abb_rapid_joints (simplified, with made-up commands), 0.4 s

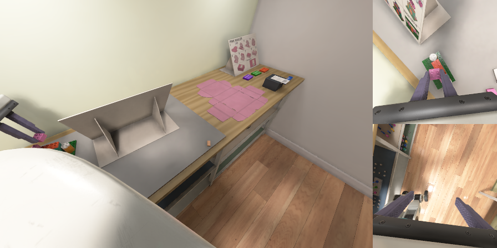R joints 115 79 -87 120 -71 111 -126, 330 -362 306, 0 0 -100, -16 -99 0, 128. L joints 54 119 -90 69 131 -68 63, 127 743 142, 17 -9 -98, -82 -56 -9, 31. Torso joints 394. Base. Head 30 46. Camera 140 40 564, 60 35 -72, 50 -87 0
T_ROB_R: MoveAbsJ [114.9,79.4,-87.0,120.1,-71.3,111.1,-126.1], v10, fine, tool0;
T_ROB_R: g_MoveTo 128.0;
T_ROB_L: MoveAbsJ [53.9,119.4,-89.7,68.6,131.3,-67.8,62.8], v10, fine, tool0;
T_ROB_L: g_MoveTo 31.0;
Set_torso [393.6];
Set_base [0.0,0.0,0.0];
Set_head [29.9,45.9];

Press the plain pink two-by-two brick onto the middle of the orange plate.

T_ROB_R: MoveAbsJ [114.9,79.3,-87.0,120.1,-71.3,111.1,-126.1], v10, fine, tool0;
T_ROB_L: MoveAbsJ [54.1,119.7,-94.2,66.2,137.8,-68.1,77.4], v50, fine, tool0;
T_ROB_L: g_MoveTo 0.2;
Set_head [29.8,45.9];
